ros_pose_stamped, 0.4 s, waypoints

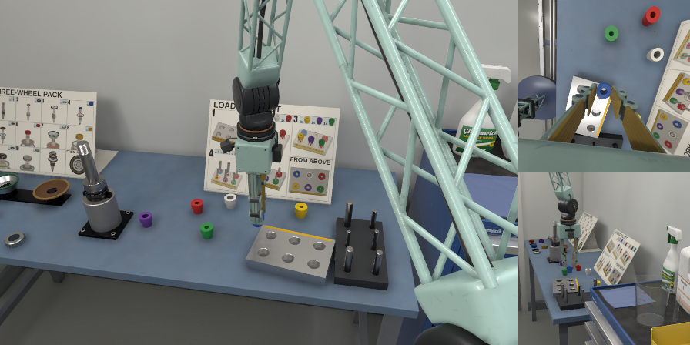R 380 -609 117, 1 -2 -100, 0 -100 2, 37. Base. Camera 216 220 816, 16 -81 -56, -98 -17 -2
pose: {position: {x: 0.3796, y: -0.6086, z: 0.1166}, orientation: {x: 1.000, y: 0.001, z: 0.004, w: 0.008}}
gripper: {position: 0.0367}
base: {forward: 0.0000, left: 0.0000, turn_left: 0.000}

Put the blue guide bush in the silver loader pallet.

pose: {position: {x: 0.2533, y: -0.5394, z: 0.1034}, orientation: {x: 1.000, y: 0.001, z: -0.003, w: 0.002}}
gripper: {position: 0.0289}
base: {forward: -0.0001, left: 0.0000, turn_left: 0.000}
